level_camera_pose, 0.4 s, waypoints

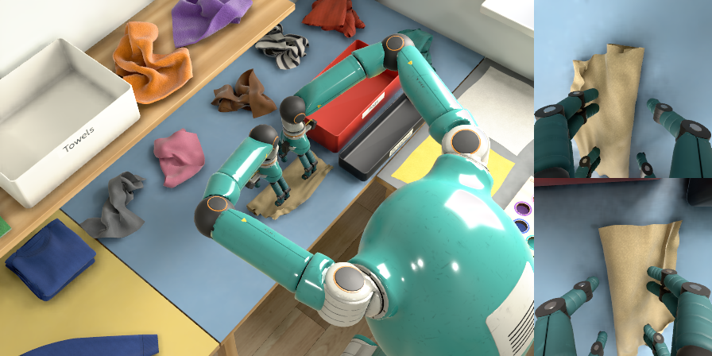R 21 1590 1147, 2 100 -3, 75 -3 -66, 67, tips 0 -42 146, 12 41 147, -12 41 147. L -56 1590 1061, 2 100 -1, -76 2 65, 67, tips 0 42 146, 12 -41 147, -12 -41 147. Base. Camera 1614, -3 82 57, 100 4 0
R505897537502600497575497434067t500500500i500500500m500500500 L486898515502600499424502565067t500500500i500500500m500500500 B500500500

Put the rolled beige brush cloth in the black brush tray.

R505899537502600497576497435068 L486899515502600499424502565068
